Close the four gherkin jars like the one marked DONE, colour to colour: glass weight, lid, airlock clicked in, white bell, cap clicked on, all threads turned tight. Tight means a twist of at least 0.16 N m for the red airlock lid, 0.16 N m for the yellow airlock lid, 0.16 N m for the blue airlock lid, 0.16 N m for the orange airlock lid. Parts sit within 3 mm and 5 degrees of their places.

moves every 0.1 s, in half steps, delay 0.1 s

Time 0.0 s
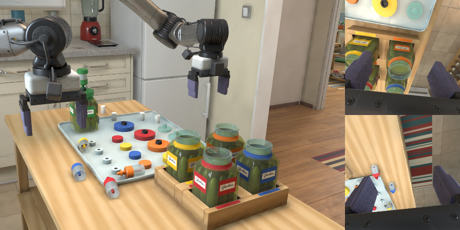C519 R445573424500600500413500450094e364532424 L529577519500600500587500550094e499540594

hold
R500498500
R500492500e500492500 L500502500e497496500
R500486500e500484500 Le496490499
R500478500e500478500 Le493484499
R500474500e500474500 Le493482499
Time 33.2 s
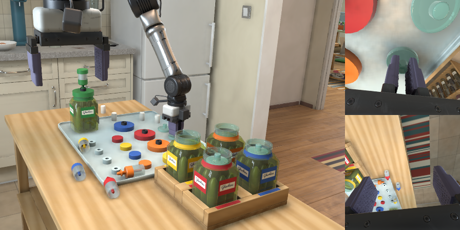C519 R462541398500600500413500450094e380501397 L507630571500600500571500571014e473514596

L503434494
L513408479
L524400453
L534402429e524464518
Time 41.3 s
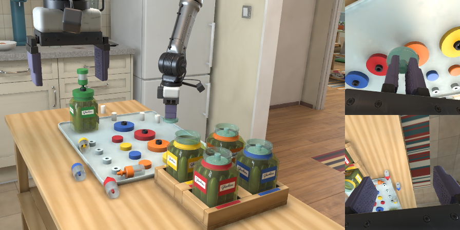C519 R462541398500600500413500450094e380501397 L503606551500600500500500400015e519487584

L520450376
L522452374
L523452373
L523454373
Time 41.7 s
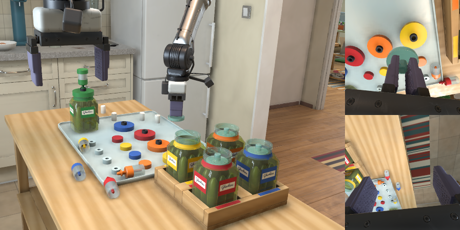C519 R462541398500600500413500450094e380501397 L508594521500600500500500400015e523489576

L522456371e500546458
L522460371
L522468374
L522480386
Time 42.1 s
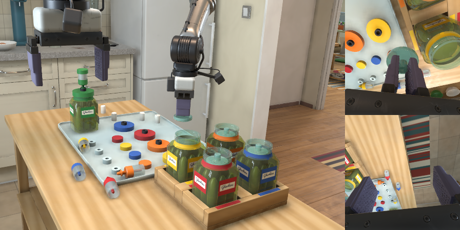C519 R461541398500600500413500450094e380501397 L513586495500600500500500400015e523500565

L514502418
L506522455
L501522484
hold
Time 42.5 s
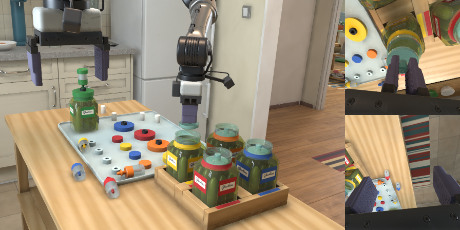C519 R462541398500600500413500450094e380501397 L515588483500600500500500400015e521507556

hold
hold
L499518501
L497536500
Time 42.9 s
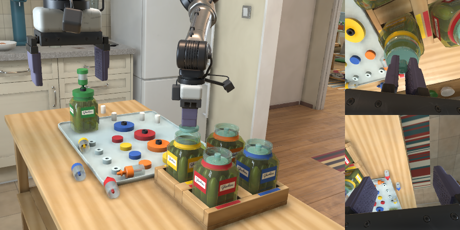C519 R462541398500600500413500450094e380501397 L515589483500600500500500400015e521508556

L496548501
L499544501
L500530500
L500514500500500500510
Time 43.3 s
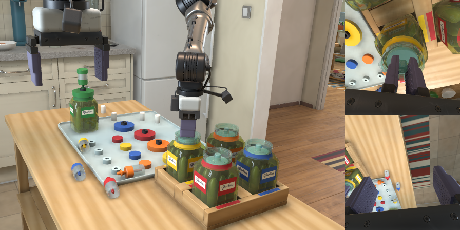C519 R461541398500600500413500450094e380501397 L514598483500600500500500400015e518512554

L501504499500500500506
hold
hold
hold
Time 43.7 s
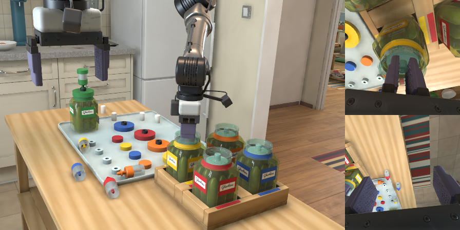C519 R462541398500600500413500450094e380501397 L514599483500600500500500400021e517513554

hold
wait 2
L497472503
L489448508500500500540
L462448530500500500540
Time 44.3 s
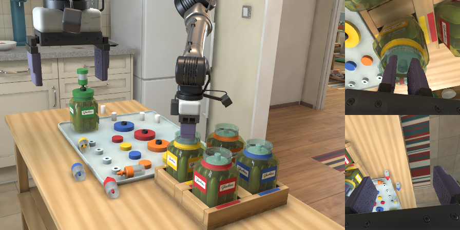C519 R462541398500600500413500450094e380501397 L514593483500600500500500400021e519510556

L428468552500500500540
L405486578500500500540
L402498589500500500540
L405506597500500500540
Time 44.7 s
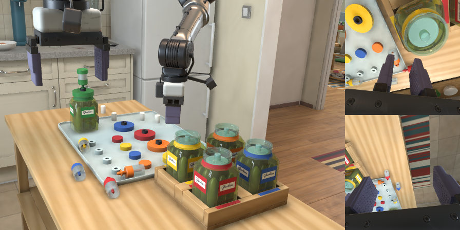C519 R462541398500600500413500450094e380501397 L496589498501600500500500400042e518505567

L409510602500500500540e474484562
L415514607501500501540e472482562
L420516610501500501534
L429520613
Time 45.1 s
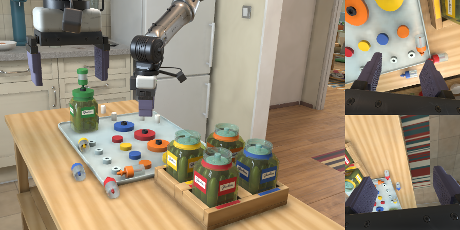C519 R461541398500600500413500450094e380500398 L480591517500600500500500400073e513501579

L435524616
L440526619
L447530620
L453534623
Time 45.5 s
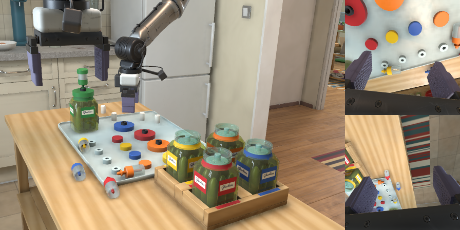C519 R462541398500600500413500450094e380500397 L466597544500600500500500400094e507496589

L459536626
L467540626
L474546624500498500500
L481556620
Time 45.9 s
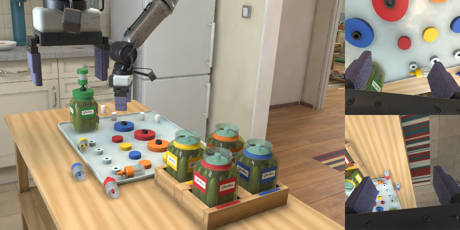C519 R462541398500600500413500450094e380500398 L458605571500600500500500400094e499494598

L486564613500500500500
L493570586
L500568557
L501544527
